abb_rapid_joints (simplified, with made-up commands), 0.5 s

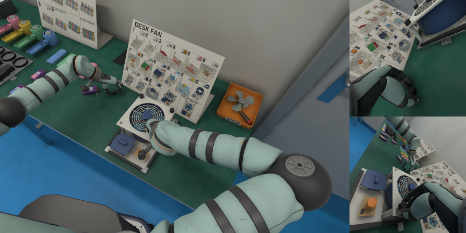R joints 95 79 -102 134 -149 46 -126, 433 -166 115, 4 2 -100, 82 56 5, 8, tips 13 27 104, 18 51 106, 3 44 105. L joints 71 20 -39 35 -121 68 113, 667 89 13, 0 0 -100, -50 87 0, 30, tips 13 -18 105, 18 -61 105, 3 -61 105. Torso joints 226. Base. Camera 127 -276 738, 54 7 -84, 19 -98 4
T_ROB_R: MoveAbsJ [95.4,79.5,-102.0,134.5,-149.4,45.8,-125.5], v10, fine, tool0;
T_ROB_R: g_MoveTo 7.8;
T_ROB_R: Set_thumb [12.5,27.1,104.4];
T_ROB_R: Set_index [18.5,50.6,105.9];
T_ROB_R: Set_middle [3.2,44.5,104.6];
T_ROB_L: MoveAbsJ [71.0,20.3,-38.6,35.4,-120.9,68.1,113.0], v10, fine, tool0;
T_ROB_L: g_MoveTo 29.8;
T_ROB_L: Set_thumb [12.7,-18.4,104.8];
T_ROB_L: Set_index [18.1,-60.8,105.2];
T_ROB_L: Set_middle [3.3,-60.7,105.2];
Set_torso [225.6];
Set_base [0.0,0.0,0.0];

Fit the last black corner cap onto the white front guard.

T_ROB_R: MoveAbsJ [95.4,79.5,-102.0,134.4,-149.1,45.6,-125.7], v10, fine, tool0;
T_ROB_R: g_MoveTo 0.0;
T_ROB_R: Set_thumb [14.5,38.6,101.2];
T_ROB_R: Set_index [17.4,40.3,102.5];
T_ROB_R: Set_middle [4.0,43.1,104.1];
T_ROB_L: g_MoveTo 15.3;
T_ROB_L: Set_thumb [12.8,-27.2,104.8];
T_ROB_L: Set_index [18.1,-54.0,105.2];
T_ROB_L: Set_middle [3.3,-53.4,105.3];
Set_base [0.1,0.0,0.0];
